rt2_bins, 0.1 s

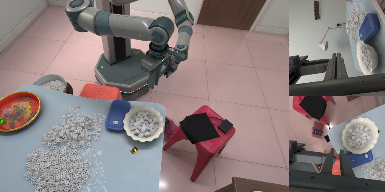R 756 -304 190, -1 -1 -100, 23 -97 0, 18. L 727 -297 180, 26 -97 0, 0 0 -100, 2. Camera 1125 -659 775, -46 39 -80, 59 80 5

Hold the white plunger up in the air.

0 128 128 128 128 128 128 199 128 128 128 128 128 128 255
